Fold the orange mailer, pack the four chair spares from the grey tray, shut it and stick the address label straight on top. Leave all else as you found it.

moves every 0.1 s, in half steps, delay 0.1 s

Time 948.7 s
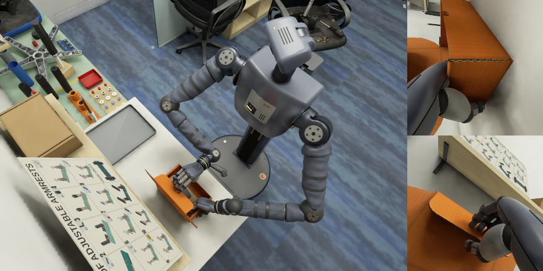C563 R496776322438547437467412467024t515528624i521566625m503568625r488566621l473567609e479748413 L515817304452576455571504430006t515465624i521445624m504444624r487443622l472443609e629755297

R516456515491500511500t500492501i500507501m502509500r500509500l500510500e499506512 Lt501494498
R523448524m501507500e503518528 Lm500502500
R534444535t500494500i501503500m500505500r500505500l500505500e508532541 Lt501492498r500501500l499500500
R538446538502500498500i500502500m499501501e516538543 Lt502490497i500503499m500502499
R523468524m499499501e513526527
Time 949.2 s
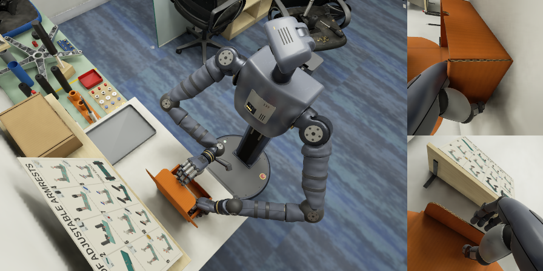C563 R503762329436540434472408471043t514519624i521575625m505578624r487576621l473578609e481754421 L515817304452576455571504430006t515465624i521445624m504444625r487443622l472443610e629755297

R505490506 Lt502492498r501503499
hold
Lm501503499
Lr500502499l501502500
Lt501492498i500502499
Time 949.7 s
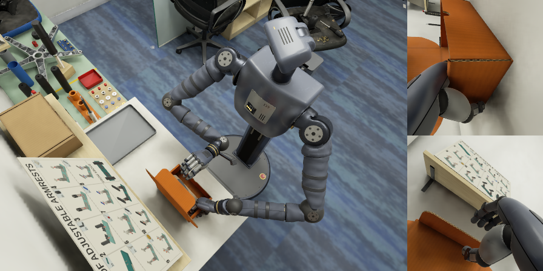C563 R505759331436540435472409471044t514517624i521576625m504577625r487577621l473578609e481755422 L515817304452575455571504430006t515465624i521445624m504444625r488444622l472443610e629755297

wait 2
Lt501493498i500502500m500502499r500501500l500502499
R500502498
hold
Lt501494498r500502499l500501500
R494502505503496494500t501501500i500499500m500499500 L502512498t501495499i500501500m500501500
R489506515508486483500 L502506500t501496499i499500500
R484508522512478477500t501503500i500499500r500499500l500499500 L502502502t501498500i500500499r500501500l500501500
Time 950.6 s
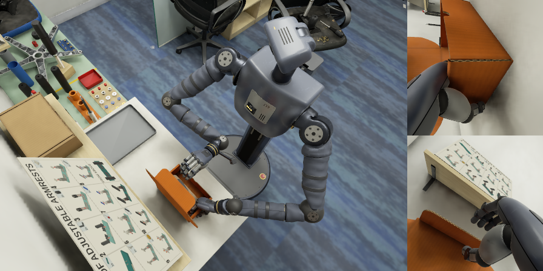C563 R504760333442546433468411467043t515518624i521576625m504576625r487577621l473578609e479753426 L515817304452576455571504430007t515466624i521444625m504444625r487444622l471443610e629755298

R482506524512474475500t500507500i500496500m500499500 L500502500t500499500i500501500m500500499r500500501l500500499
R483506526511474473500t500502500i500498500r500498500 L500490500t500501500i501499500m500499500r500498500l500498500
R484506526513476473500t500499500i501500500m500499500r500499500l500499500 L502466500496502502500t500502499i500497500m500497500r500497500
R484508524514476475500i500501500m500499500r500499500e468444565 L502444500t500500499i500499500m500499500r500499500l500499500
R482508524512476475500l500499500e474440565 L504434502500502502500t500501500i500499500m500498500r500498500l500498500
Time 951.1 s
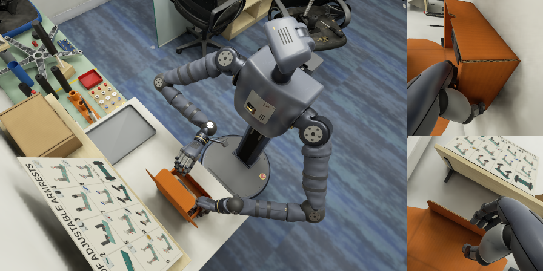C563 R501763339472565430457426448039t515520624i521574625m504575625r487575621l473577609e469741445 L516810304451574454570503429011t515468624i521442625m504442625r487441622l472442610e631754297

R482508524512476475500t500502500i500498500r500499500l500499500 L506428503t500507500i500492500m500492500r500491499l501491500
R482508522512476475500t500507499i500496499m500499500r500499500 L509424507t500506500i500491500m500491500l500490500e512472483
R484510522514476475500t500502500i500498500r500498500l500498500 L510436503508498501500l500492500e514472482
R484510524514474475500t500508499i500496500m500497500r500499500 L513462491522492502500l500496500e519472486
R484510522512474475500t500499500i500501500m500500501r500499500 L516482482532488503500i500498500r500499500l501497500e523474488
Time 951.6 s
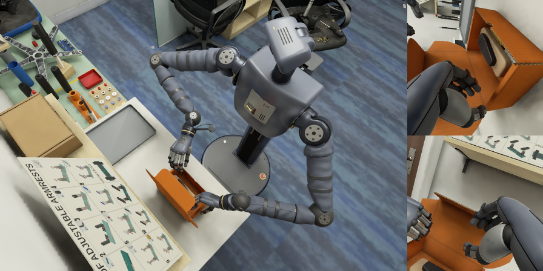C563 R497766346506576436456444430032t515525624i521571625m504573625r488573621l473575609e466725462 L518793304451577460572509431025t515473624i521434625m504433625r487433621l472431610e635746292

R482510522512476475500t500497500i500501500m500499500r500499500 L516486480535488505500e523474490
R482510522514476475500t500496501m500499500l500499500 L516488482535488505500e523474490
R484510522513476473500r500499500 L516486482535488505500i500500501e521472490
R486512522513474473500t500502500i500499500r500499500l500499500 L516488482537488504500t500501500i500499500m500499500r500499500e521474492
R484512520512474475500t500509498i500496499m500498499 L518488482537488504500
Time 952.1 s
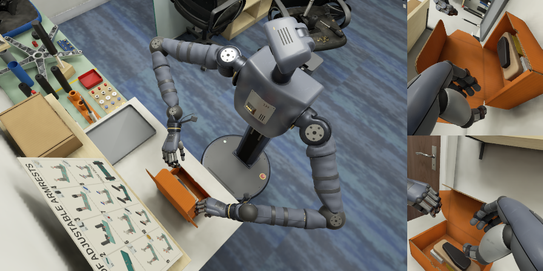C563 R494769352539578450462464415034t515523624i521571625m504571625r488572621l473574609e466714470 L523790300451585482578533447026t515474624i521432625m504433625r487432621l473429610e641739289

R484510520512476475500t500502500i500499500m500499500r500499500l499499500 L518488482537488504500
R486510520514476475500t500506499i500497500m500498500 L517488484537488504500
R484512520512476475500t500498501i500501501m500501501r500499500l500498500 L516488482534486503500
R482514520512480475500t500505499i500497500m500498500r500499500 L518488484536488502500
R480514520507488473500t500496501i500501500m500499500 L518488484537488504500
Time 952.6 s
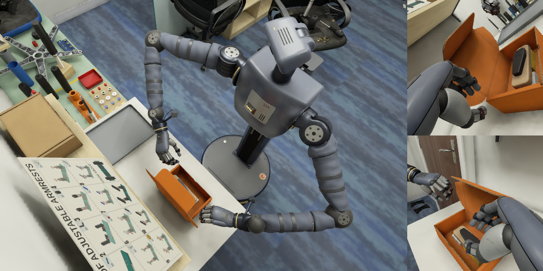C563 R490772359566569469475482405026t515528624i521569625m504570625r488571621l473572609e463702463 L528786296449586505582550471028t515475624i521431625m504432625r487431622l473429610e648740292

R476512521503500474500 L517490484535488505500
R472512521499512474500 L516490482535488505500t500501500m500499500r500499500l500499500
R468510519497520474500 L518488484537488504500
R468512517495524474500t500499500 L517490484537488504500
R468512517495526474500 L514492482535488505500
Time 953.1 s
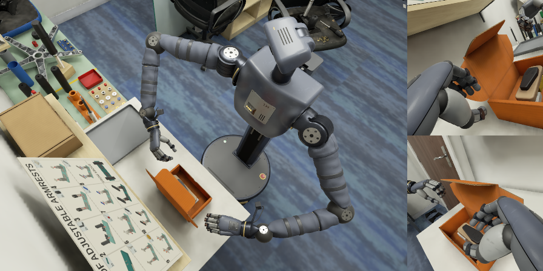C563 R482774363577550460461489409030t515525624i521569625m504569625r488570621l473572609e464708467 L532783292443578527581559500029t515475624i521431625m504431625r487430622l473428610e653744297

R468512517495528474500 L510492483534488503500
R468512519495528474500 L504494483536488502500
R468512519494528477500 L496496484537488504500
R468512517493526475500 L494498484535488505500
R465512512493526475500 L494500484535488505500
